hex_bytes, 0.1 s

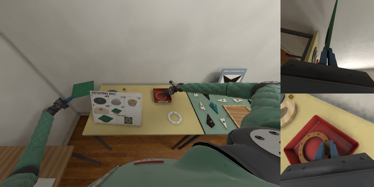R 266 783 708, -60 72 34, 58 11 81, 17. L -677 726 592, 58 0 82, 1 -100 0, 5. Base. Head -14 48. Camera 814, 0 75 66, 100 0 0

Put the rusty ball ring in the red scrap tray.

7EE7FF818800800800FFF800800800800800800FFE800800800800800
